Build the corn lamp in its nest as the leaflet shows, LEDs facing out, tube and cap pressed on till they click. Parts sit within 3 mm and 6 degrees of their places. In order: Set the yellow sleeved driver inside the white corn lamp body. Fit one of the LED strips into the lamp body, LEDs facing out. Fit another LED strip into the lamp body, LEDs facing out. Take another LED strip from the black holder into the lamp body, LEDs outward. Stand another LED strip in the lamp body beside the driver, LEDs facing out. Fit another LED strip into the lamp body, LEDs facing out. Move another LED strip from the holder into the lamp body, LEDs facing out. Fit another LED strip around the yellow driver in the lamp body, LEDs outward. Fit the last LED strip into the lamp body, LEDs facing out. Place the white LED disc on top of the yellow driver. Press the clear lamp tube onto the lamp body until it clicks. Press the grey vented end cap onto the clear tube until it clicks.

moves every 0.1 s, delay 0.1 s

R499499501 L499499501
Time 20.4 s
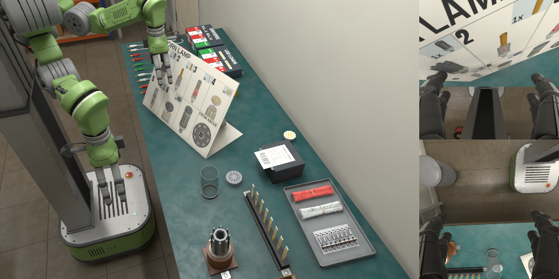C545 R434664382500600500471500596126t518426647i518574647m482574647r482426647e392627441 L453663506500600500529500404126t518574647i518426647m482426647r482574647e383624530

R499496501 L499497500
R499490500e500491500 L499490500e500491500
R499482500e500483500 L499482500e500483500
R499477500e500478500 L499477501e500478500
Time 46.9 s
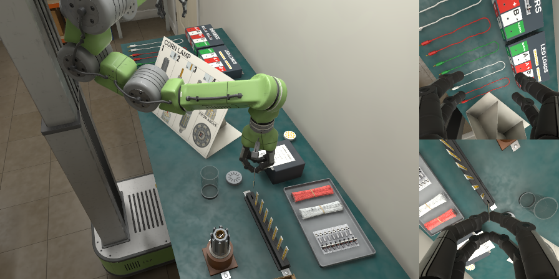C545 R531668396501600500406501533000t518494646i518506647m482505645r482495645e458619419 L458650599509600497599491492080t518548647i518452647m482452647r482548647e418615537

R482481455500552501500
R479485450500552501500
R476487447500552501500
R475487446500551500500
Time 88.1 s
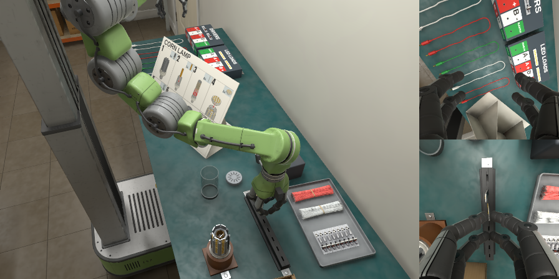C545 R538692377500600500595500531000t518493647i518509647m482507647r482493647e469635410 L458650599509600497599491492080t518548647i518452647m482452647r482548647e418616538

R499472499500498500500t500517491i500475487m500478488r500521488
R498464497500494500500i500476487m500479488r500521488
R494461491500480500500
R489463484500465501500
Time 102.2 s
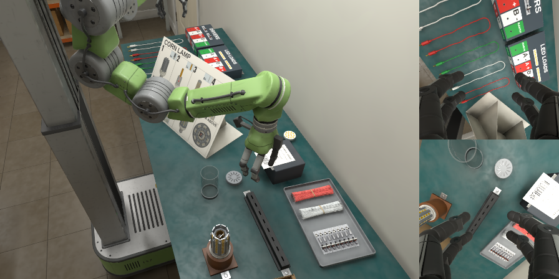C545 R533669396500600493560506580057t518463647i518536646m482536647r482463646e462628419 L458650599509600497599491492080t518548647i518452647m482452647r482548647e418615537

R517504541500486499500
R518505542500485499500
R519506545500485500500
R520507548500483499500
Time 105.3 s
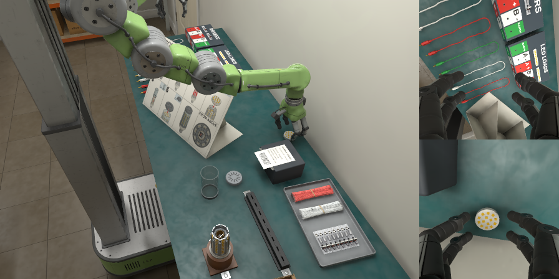C545 R574705467510599506448500585057t518463647i518536646m482536647r482464646e496623442 L458650599509600497599490492080t518548647i518452647m482452647r482548647e417615537

R501514497500500499500t500505500i500495500m500495500r500505500e508492501
R500512498t500505500i500495500m500495500r500505500e507494501
R499508499t500505500i500495500m500495500r500505500e504496501
Rt500505500i500495500m500495500r500505500e503498500
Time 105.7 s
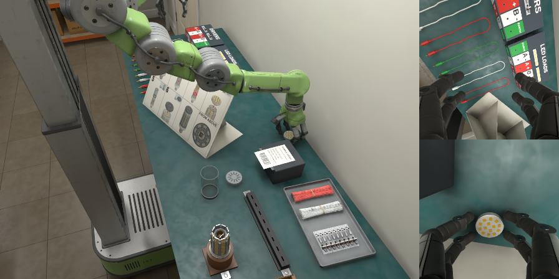C545 R574711467510599506448500585044t518470647i518530647m482530647r482470647e498621443 L458650599509600497599490492080t518548647i518452647m482452647r482548647e417615537

Rt500505500i500495500m500495500r500505500
Rt500505500i500495500m500495500r500505500
Rt500505500i500495500m500495500r500505500
Rt500505500i500495500m500495500r500505500
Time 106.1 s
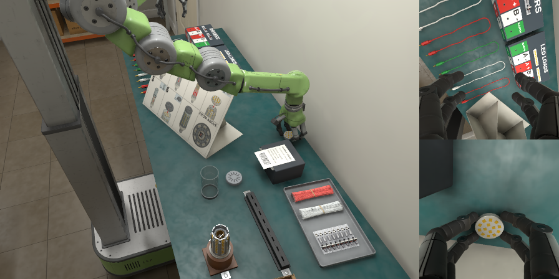C545 R575711467511599506448500585033t518476647i518525646m482525647r482475647e498621443 L458650599509600497599490492080t518548647i518452647m482452647r482548647e417615537

Rt500500499i500495500m500500499r500505500
Rt500502499i500498499m500498499r500502499
Rt500509498i500489497m500488497r500510497
R499498499t500515495i500481493m500478493r500519493
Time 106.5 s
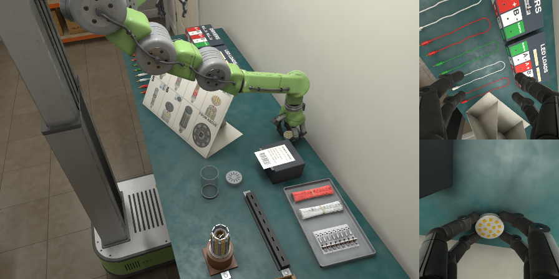C545 R574711467511599506448500585030t518477646i518524647m482524646r482478647e498621443 L458650599509600497599490492080t518548647i518452647m482452647r482548647e417615537

R498491499t500518493i500475490m500474490r500524490
R497481499500499500500
R491468497i500477491
R486457494500498500500
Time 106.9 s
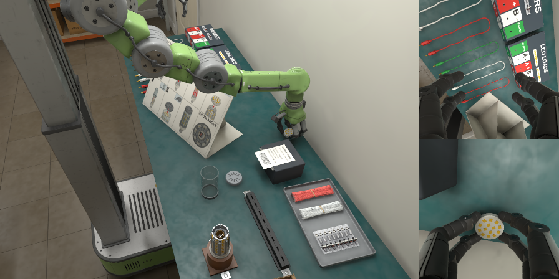C545 R574706467511599506447500585025t519480646i518522646m482521646r482480646e496622442 L458651599509600497599491492080t518548647i518452647m482452647r482548647e417615537

R480455487500497500500
R477457478
R474464468500499501500
R473468459500499501500
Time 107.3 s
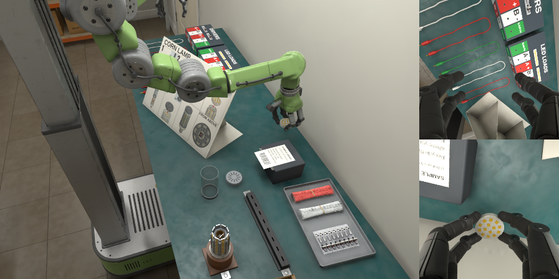C545 R566688460511599507445501583025t519480646i518522646m482521646r482480646e485627438 L458650599509600496599490492080t518548647i518452647m482452647r482548647e417615537

R471474452
R470478447
R470483445
R471486445
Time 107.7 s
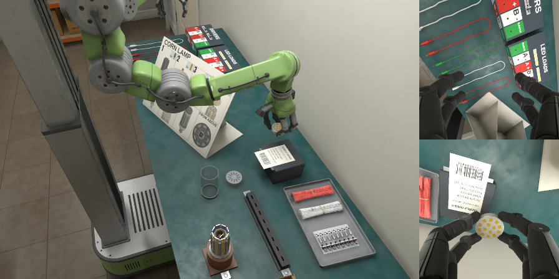C545 R554678440511599507444500583025t519480646i518522646m482521646r482480646e473629429 L458650599509600496599491492080t518548647i518452647m482452647r482548647e418615537

R473490449
R476492455
R479494460
R481495464
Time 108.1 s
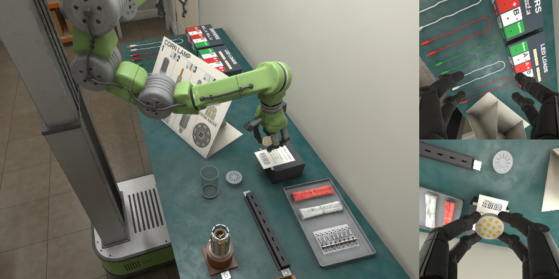C545 R544673421511599507444500583025t519480646i518522646m482521646r482480646e463630423 L458650599509600497599490492080t518548647i518452647m482452647r482548647e418615537

R483496466
R484496469
R485497472
R485497474
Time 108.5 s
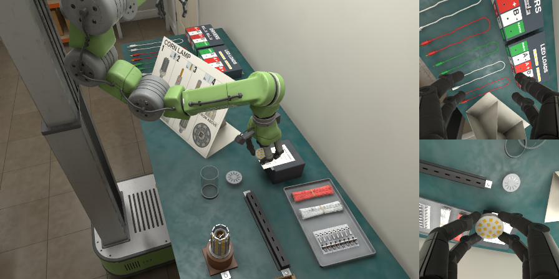C545 R537671407511599507444500583025t519480646i518522646m482521646r482480646e458629421 L458650599509600497599491492080t518548647i518452647m482452647r482548647e418615537

R486497475500501500500
R487497477
R488498478
R488497478
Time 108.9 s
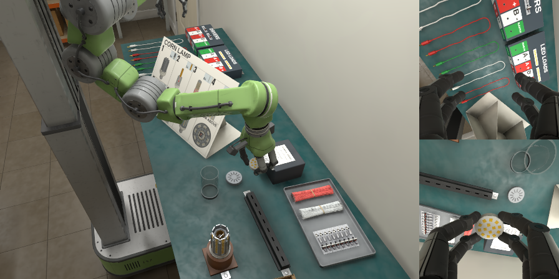C545 R532671397511599507445500583025t519480646i518522646m482521646r482480646e455628419 L458650599509600497599491492080t518548647i518452647m482452647r482548647e418615537

R488498479
R488498479
R488498479
R488498479
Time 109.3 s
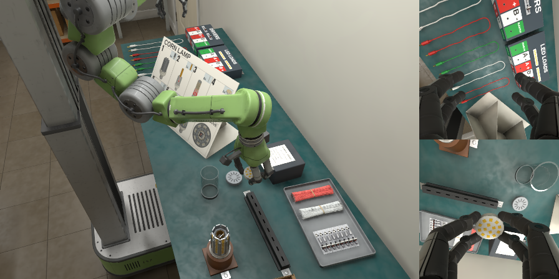C545 R527670388511599507445500583025t519480646i518522646m482521646r482480646e454627418 L458650599509600497599491492080t518548647i518452647m482452647r482548647e418615537

R488499479500501501500
R488499479
R488498479
R487498479
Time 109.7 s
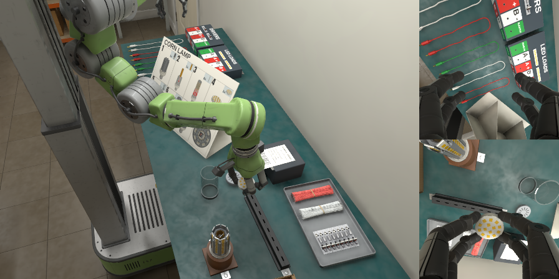C545 R522669380510599507445499584025t519480646i518522646m482521646r482480646e453626416 L458650599509600497599491492080t518548647i518452647m482452647r482548647e418615537

R486499477
R486499476499501500500
R485499473i501477491m501476490r501522491
R483500471i501477491m501476490r501522491
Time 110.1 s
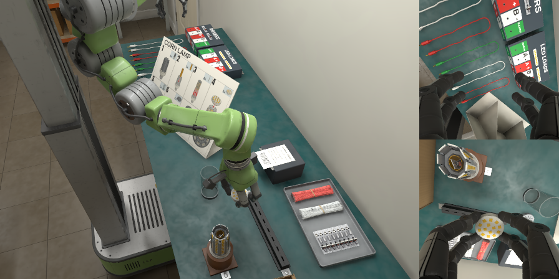C545 R517669370510599507446500584025t519480646i518522646m482521646r482480646e453626414 L458650599509600497599490492080t518548647i518452647m482452647r482548647e418615538

R483501472500501500500i501477491m501476491r501522491
R484501474t499516494i501477491m501476491r501522491
R485501476i501477491m501476491r501522491
R486502478i501477491m501476491r501522491
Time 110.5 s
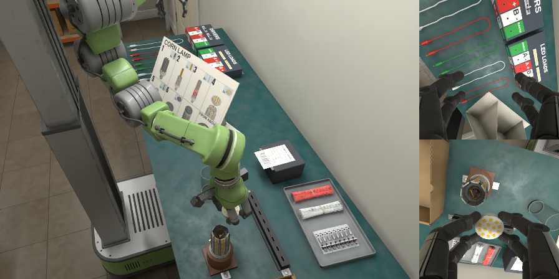C545 R511670358510599507447500585025t519480646i518522646m482521646r482480646e453625410 L458650599509600497599491492080t518548647i518452647m482452647r482548647e418615538

R488501480i502477491m502476491r502522491
R489502483500501500500i502477491m502476491r502522491
R490501485i502477491m502476491r502522491
R491502488i502477491m502476491r502522491
